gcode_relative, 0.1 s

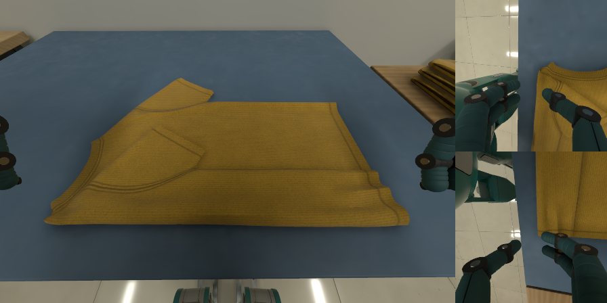R 218 -213 101, -22 0 -98, 98 0 -22, 30, tips 0 -24 145, 12 23 146, -12 24 146. L 219 220 101, -22 1 -98, 98 1 -22, 32, tips 0 25 145, 12 -24 147, -12 -24 147. Base. Head 0 55. Camera 180 0 228, 57 0 -82, 0 -100 0

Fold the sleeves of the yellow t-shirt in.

T1 G91 G1 X6.6 Y0.1 Z0.5 A0.0 B-0.5 C0.0 S22.6
T1 M100 (thumb) 0.0 5.5 -2.4
T1 M100 (index) 0.0 -2.7 -1.2
T1 M100 (middle) 0.0 -2.5 -1.2
T2 G91 G1 X8.5 Y-2.7 Z1.4 A0.0 B-0.5 C0.0 S32.2
